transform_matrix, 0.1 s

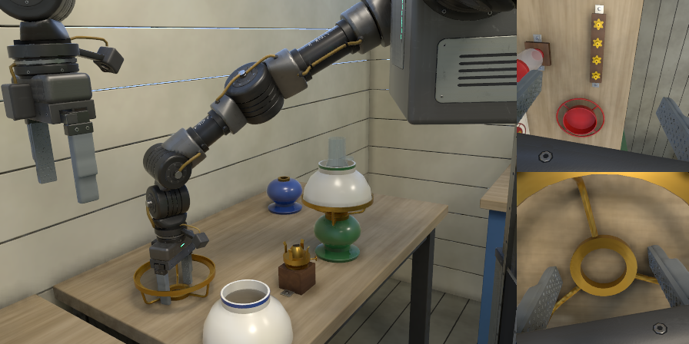R 580 -110 774, 0 0 -100, 16 99 0, 83. L 520 298 1143, 0 0 -100, -82 57 0, 110. Base. Camera 193 747 1279, 21 -94 -26, -98 -20 -5
right matrix: -0.986 0.164 0.000 0.580 0.164 0.986 -0.001 -0.110 0.000 -0.001 -1.000 0.774; gripper: 0.083
left matrix: -0.573 -0.820 0.001 0.520 -0.820 0.573 0.002 0.298 -0.002 0.001 -1.000 1.143; gripper: 0.110
base: 0.000 0.000 0.000

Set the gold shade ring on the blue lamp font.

right gripper: 0.043
